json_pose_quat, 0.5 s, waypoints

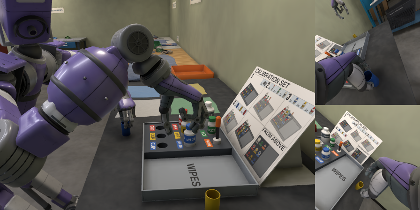R 561 -324 233, 0 0 -100, 99 17 0, 44, tips 15 17 124, 24 76 125, 6 76 125, -10 40 66. L 380 98 53, 0 -1 -100, -47 88 -1, 30, tips 15 -23 124, 24 -68 126, 6 -68 125, -10 -41 62. Base. Camera 493 -816 480, 3 93 -36, 100 -4 -3
{"right": {"position": [0.561, -0.324, 0.233], "rotation": [0.000, 0.644, 0.765, -0.001], "gripper": 0.044, "thumb": [0.015, 0.017, 0.124], "index": [0.024, 0.076, 0.125], "middle": [0.006, 0.076, 0.125], "ring": [-0.010, 0.040, 0.066]}, "left": {"position": [0.380, 0.098, 0.053], "rotation": [0.001, -0.244, 0.970, -0.003], "gripper": 0.030, "thumb": [0.015, -0.023, 0.124], "index": [0.024, -0.068, 0.126], "middle": [0.006, -0.068, 0.125], "ring": [-0.010, -0.041, 0.062]}, "base": [0.000, 0.000, 0.000]}

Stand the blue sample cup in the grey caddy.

{"right": {"gripper": 0.043, "index": [0.024, 0.075, 0.125], "middle": [0.006, 0.077, 0.125]}, "left": {"position": [0.380, 0.098, 0.062], "gripper": 0.015, "thumb": [0.016, -0.034, 0.122], "index": [0.023, -0.062, 0.124], "middle": [0.006, -0.064, 0.124], "ring": [-0.010, -0.042, 0.057]}}
